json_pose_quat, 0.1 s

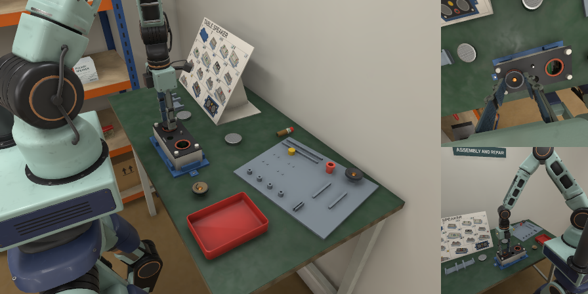R 299 303 99, 0 0 -100, 7 -100 0, 46. Base. Camera 119 -537 635, 31 72 -62, 91 -42 -3
{"arm": {"position": [0.299, 0.303, 0.099], "rotation": [0.000, 0.999, 0.036, -0.001], "gripper": 0.046}, "base": [0.000, 0.000, 0.000]}

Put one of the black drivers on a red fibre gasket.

{"arm": {"position": [0.299, 0.303, 0.090], "rotation": [-0.001, 0.999, 0.036, 0.001], "gripper": 0.043}}
